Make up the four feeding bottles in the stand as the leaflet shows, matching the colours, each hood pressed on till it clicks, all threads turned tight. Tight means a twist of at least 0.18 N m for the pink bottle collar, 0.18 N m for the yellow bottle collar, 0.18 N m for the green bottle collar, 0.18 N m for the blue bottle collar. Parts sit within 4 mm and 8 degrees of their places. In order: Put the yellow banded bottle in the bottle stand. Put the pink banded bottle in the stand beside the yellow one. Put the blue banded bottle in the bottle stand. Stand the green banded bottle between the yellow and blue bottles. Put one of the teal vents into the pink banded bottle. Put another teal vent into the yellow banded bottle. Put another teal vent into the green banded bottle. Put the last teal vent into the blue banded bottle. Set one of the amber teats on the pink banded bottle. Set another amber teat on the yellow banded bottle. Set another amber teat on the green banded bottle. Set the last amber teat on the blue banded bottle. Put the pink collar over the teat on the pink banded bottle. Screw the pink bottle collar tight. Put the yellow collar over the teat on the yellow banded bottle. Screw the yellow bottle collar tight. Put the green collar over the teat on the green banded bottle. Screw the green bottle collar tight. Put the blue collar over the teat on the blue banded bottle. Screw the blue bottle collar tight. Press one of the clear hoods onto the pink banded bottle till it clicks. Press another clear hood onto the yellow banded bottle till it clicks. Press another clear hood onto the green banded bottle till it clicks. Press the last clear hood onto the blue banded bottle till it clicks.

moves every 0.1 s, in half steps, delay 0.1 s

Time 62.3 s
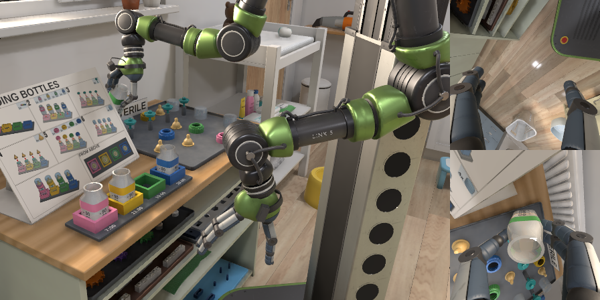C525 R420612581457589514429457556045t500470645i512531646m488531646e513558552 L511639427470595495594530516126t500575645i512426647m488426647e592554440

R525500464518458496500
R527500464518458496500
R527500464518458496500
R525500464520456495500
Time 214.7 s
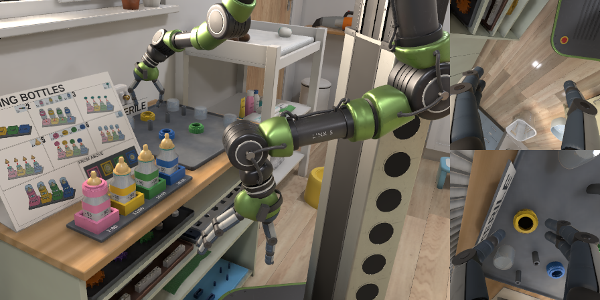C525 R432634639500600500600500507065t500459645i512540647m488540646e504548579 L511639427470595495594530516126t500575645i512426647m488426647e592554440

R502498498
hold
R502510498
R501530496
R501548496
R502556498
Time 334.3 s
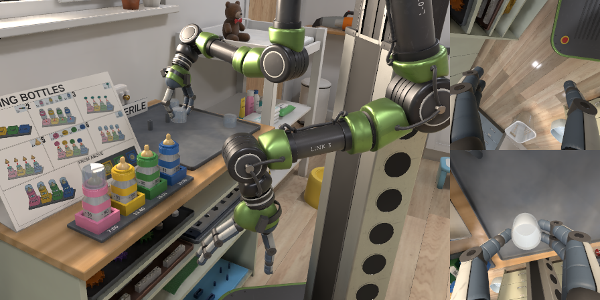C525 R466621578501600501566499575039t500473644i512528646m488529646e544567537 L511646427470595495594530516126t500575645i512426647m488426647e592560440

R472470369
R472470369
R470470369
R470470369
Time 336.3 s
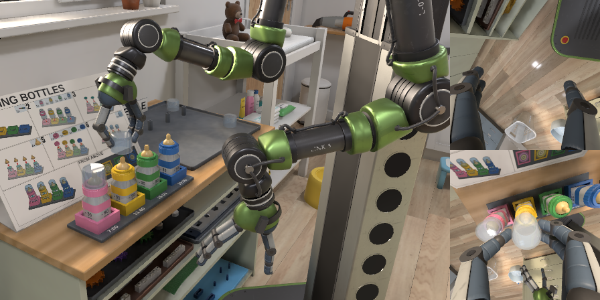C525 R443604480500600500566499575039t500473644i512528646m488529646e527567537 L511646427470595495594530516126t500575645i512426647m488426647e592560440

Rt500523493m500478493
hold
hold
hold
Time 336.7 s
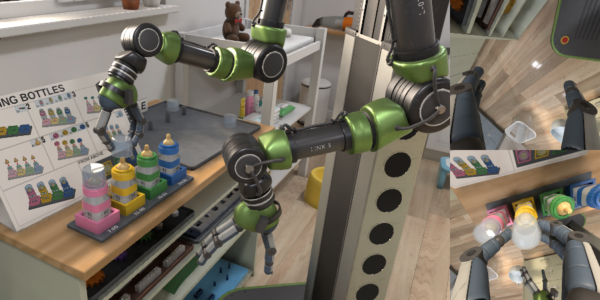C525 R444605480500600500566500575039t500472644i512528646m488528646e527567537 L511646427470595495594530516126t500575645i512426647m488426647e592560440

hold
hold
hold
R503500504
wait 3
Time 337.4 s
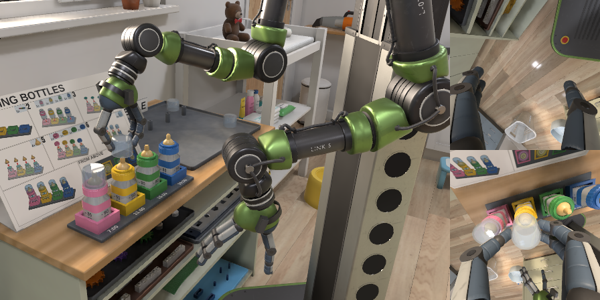C525 R444605480500600500566500575039t500472644i512528646m488528646e527567537 L511646427470595495594530516126t500575645i512426647m488426647e592560440

R500512502
R500526502
R502538502
R502536502
R502530502
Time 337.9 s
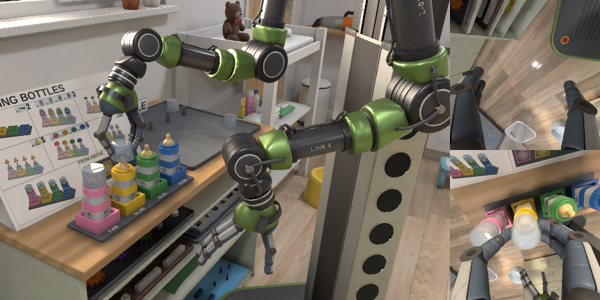C525 R443610481500600500566500575039t500472644i512528646m488528646e528567538 L511646427470595495594530516126t500575645i512426647m488426647e592560440

R502520502
R502514502
R502512500
R502512500
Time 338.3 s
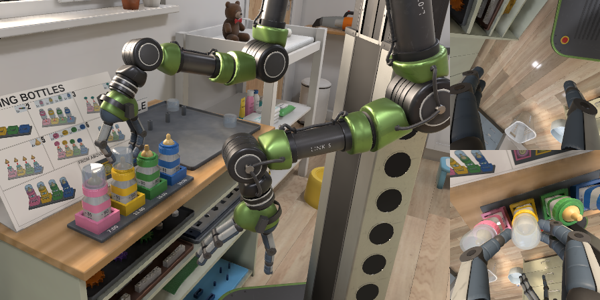C525 R444614481500600500566500575039t500472644i512528646m488528646e529567538 L511646427470595495594530516126t500575645i512426647m488426647e592560440

R502514502
R504520501
R504522501
R504518501
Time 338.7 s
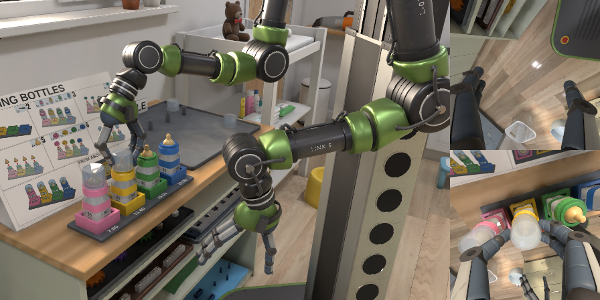C525 R443615481500600500566500575041t500471645i512529646m488529646e529567538 L511646427470595495594530516126t500575645i512426647m488426647e592560440

hold
hold
R502496502
R502478502
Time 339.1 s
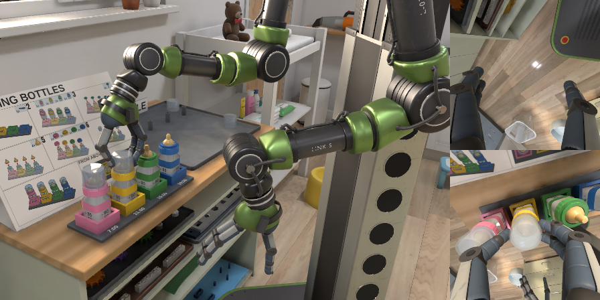C525 R444616480500600500566500575042t500470645i512529646m488529646e529567538 L511646427470595495594530516126t500575645i512426647m488426647e592560440

R500474502
R500476500
hold
hold
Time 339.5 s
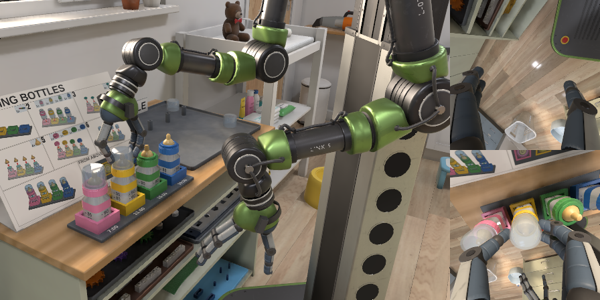C525 R443612481500600500566500575042t500470645i512529646m488529646e528567538 L511646427470595495594530516126t500575645i512426647m488426647e592560440

hold
hold
R500506502
R502514502
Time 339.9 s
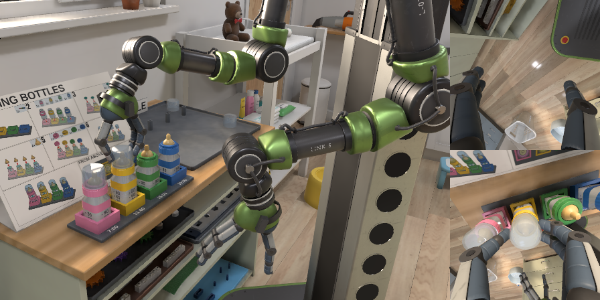C525 R443612481500600500566500575042t500470645i512529646m488529646e528567538 L511646427470595495594530516126t500575645i512426647m488426647e592560440

R502518502
R502514500t500520494i500485496m500483495
R502508500t500507499i500495499m500494499
Rt500499500i500501500m500501500
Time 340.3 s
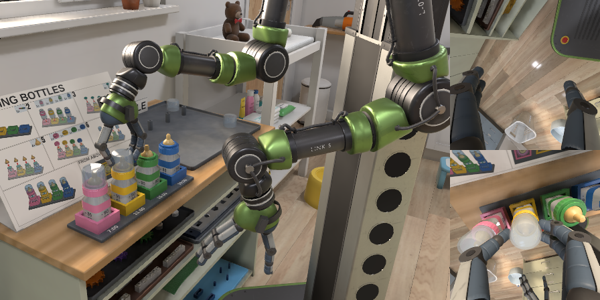C525 R444615481500600500566500575043t500469645i512530646m488529646e529567538 L511646427470595495594530516126t500575645i512426647m488426647e592560440

Rt500498500i500502500m500502500
Rt500497500i500503500m500503500
Ri500502500
R500494502t500498500i500503500m500503500
R500470502t500498500i500502500m500502500
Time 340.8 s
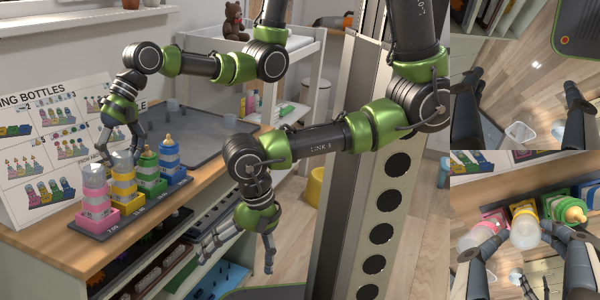C525 R444615480500600500566500575050t500466645i512532646m488532646e529567538 L511646427470595495594530516126t500575645i512426647m488426647e592560440

R501446508500502500500t500496500i500504500m500504500
R505442536500510500500t500495500i500505500m500505500
R510456569500518500500
R514480603500526500500t500498500
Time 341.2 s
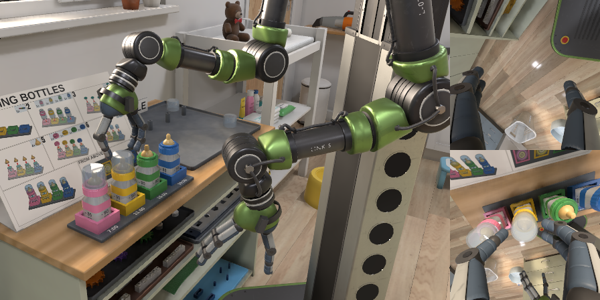C525 R443608482500600500567500574056t500463645i512536646m488536646e529567538 L511646427470595495594530516126t500575645i512426647m488426647e592560440

R515496623500530500500
R516508631500532500500
R514512633500532500500
R514514631502532500500
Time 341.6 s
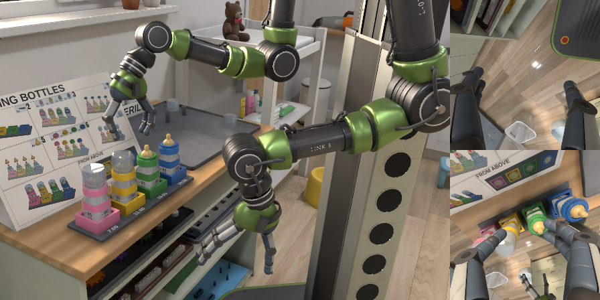C525 R446607504500600499580501560061t500461645i512538646m488538646e541568544 L511646427470595495594530516126t500575645i512426647m488426647e592560440

R512514632502530500500
R512514632502530500500
R510514634502532502500
R510514634502532502500
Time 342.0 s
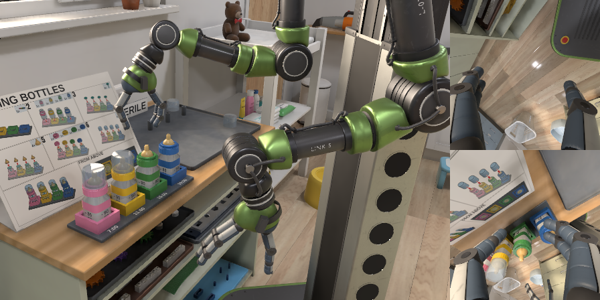C525 R448609527500600499590500544061t500461645i512538646m488538646e549567544 L511646427470595495594530516126t500575645i512426647m488426647e592560440

R510514634502532500500
R508514634502532500500
R508516634502532500500
R508516634502532500500
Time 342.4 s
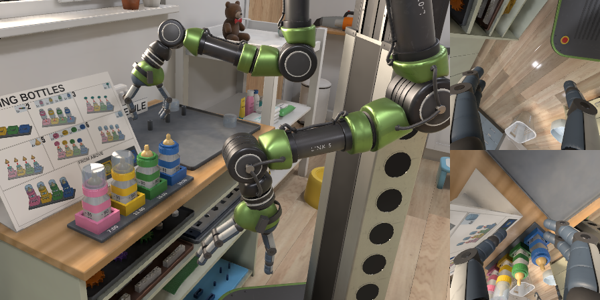C525 R450612551500600499597500526061t500461645i512538646m488538646e551567540 L511646427470595495594530516126t500575645i512426647m488426647e592560440

R508514634502532500500
R506514634502532500500
R504514633504532499500
R504514635504530499500
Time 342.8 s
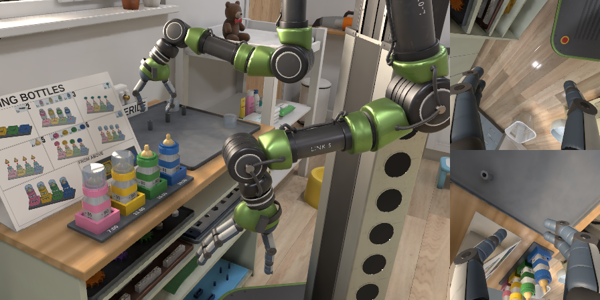C525 R451614574500600498600500507061t500461645i512538646m488538646e545567539 L511646427470595495594530516126t500575645i512426647m488426647e592560440

R504514635502530500500
R506514634502532500500
R504514635502532500500
R504512635502532500500
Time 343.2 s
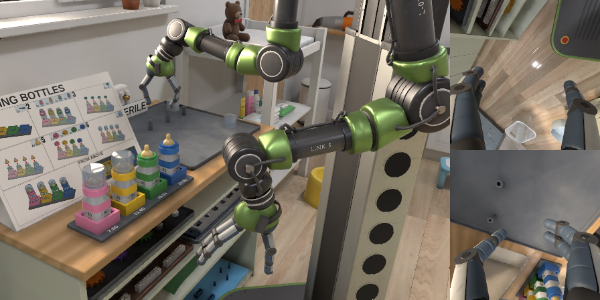C525 R452617597500600499599500488061t500461645i512538646m488538646e536568543 L511646427470595495594530516126t500575645i512426647m488426647e592560440

R504512635502532500500
R504512633502532500500
R504512633502532500500
R504512633502532500500
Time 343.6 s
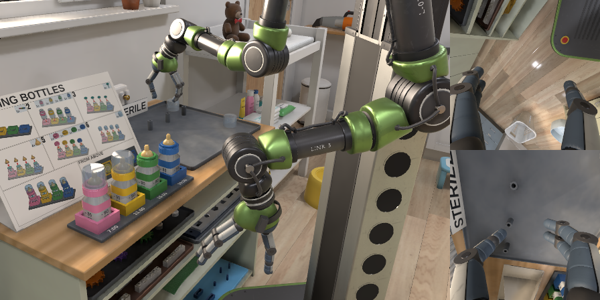C525 R452620620500600499595500469061t500461645i512538646m488538646e527567554 L511646427470595495594530516126t500575645i512426647m488426647e592560440

R506512632502532500500
R506512632502532500500
R506512632502530500500
R504512633502530500500
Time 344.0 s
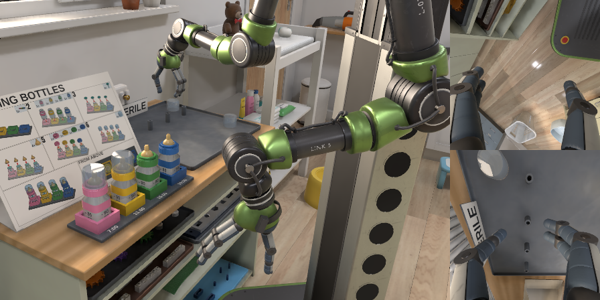C525 R453622640500600499589500454061t500461645i512538646m488538646e521564564 L511646427470595495594530516126t500575645i512426647m488426647e592560440

R505514626502530500500
R505520608502528500500
R504526584502522500500
R503530550502514500500
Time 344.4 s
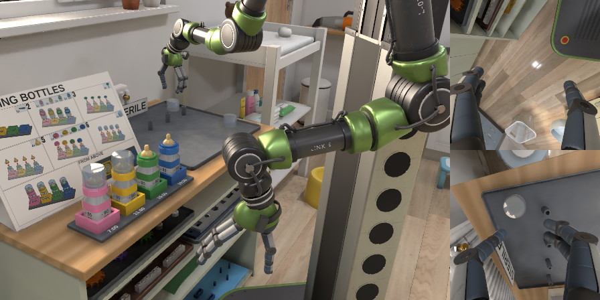C525 R454626665500600499578499437061t500461645i512538646m488538646e512555583 L511645427470595495594530516126t500575645i512426647m488426647e592560440

R501530522
R503524504
R502514498
R502506498502500502500
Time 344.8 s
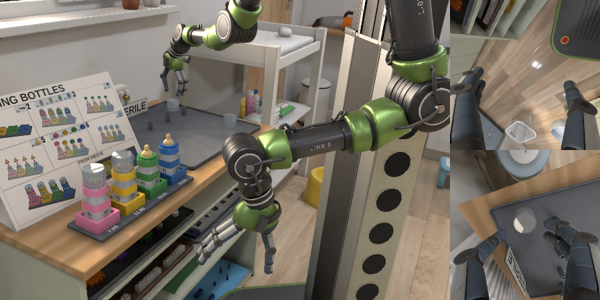C525 R454631669500600499575499434061t500461645i512538646m488538646e510553587 L511646427470595495594530516126t500575645i512426647m488426647e592560440

hold
hold
hold
hold
hold
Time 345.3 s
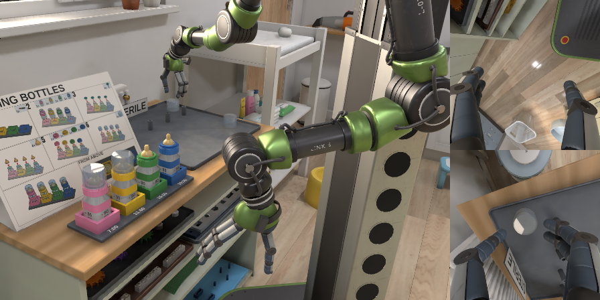C525 R454631669500600500575500434061t500461645i512538646m488538646e510553586 L511646427470595495594530516126t500575645i512426647m488426647e592560440

R499496496
hold
R501496496
hold
hold
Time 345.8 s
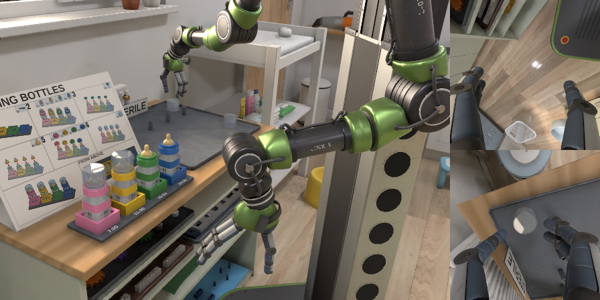C525 R454631669500600500575500434061t500461645i512538646m488538646e511553586 L511646427470595495594530516126t500575645i512426647m488426647e592560440

hold
R502518500
R500536502
R500552502
R502550500t500504500i500496500m500496500
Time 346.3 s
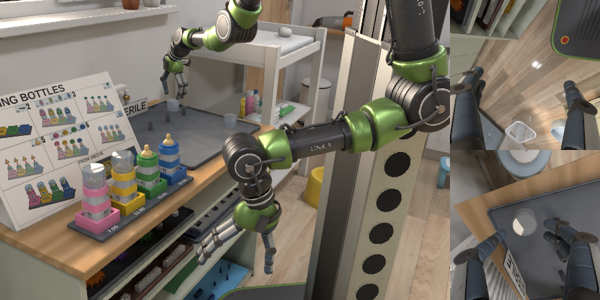C525 R454635669500600500575500434061t500461645i512538646m488538646e509552588 L511646427470595495594530516126t500575645i512426647m488426647e592560440

R502540500t500505500i500495500m500495500
R502526498t500505500
R502510500502500500500t500505500i500495500m500495500
R502504498t500505500i500495500m500495500
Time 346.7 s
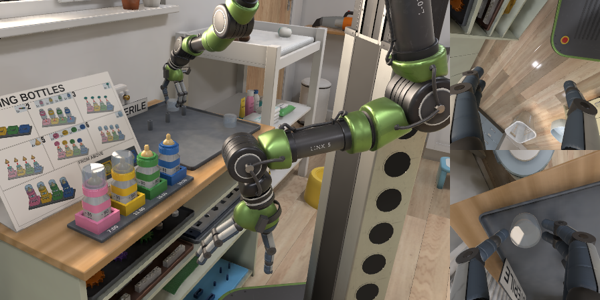C525 R454642669500600500575500434052t500465645i512534646m488534646e508549591 L511645427470595495594530516126t500575645i512426647m488426647e592560440

Rt500505500i500495500
R502498498t500500501i500495500m500499500
Rt500504499i500497500m500497500
Rt500515496i500490498m500489498
Rt500525491i500483495m500482495
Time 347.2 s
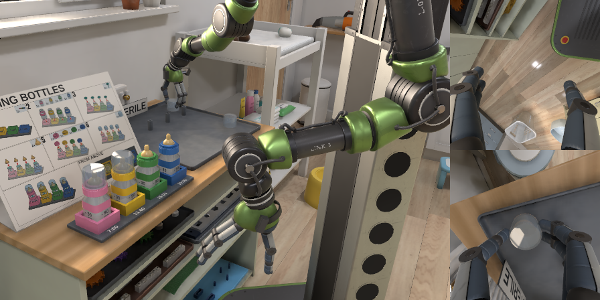C525 R454642669500600500575500434047t500467646i512530647m488532646e507549591 L511646427470595495594530516126t500575645i512426647m488426647e592560440

R502494498t500527490i500480494m500479494
R501476496500496500500t500526491i500478494m500478494
R500454486500492500500t500524492m500478494
R500434456500484500500m500478494
